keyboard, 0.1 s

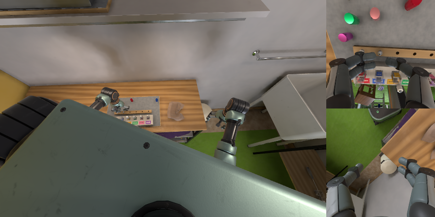R 342 702 234, 0 100 0, -76 0 65, 80, tips 0 -49 146, 12 48 146, -12 48 146. L -317 803 367, 0 100 0, 100 0 6, 19, tips 0 18 130, 12 -17 131, -12 -18 131. Base. Head 22 64. Camera 865, 0 90 43, 100 0 0

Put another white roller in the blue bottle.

L> f1
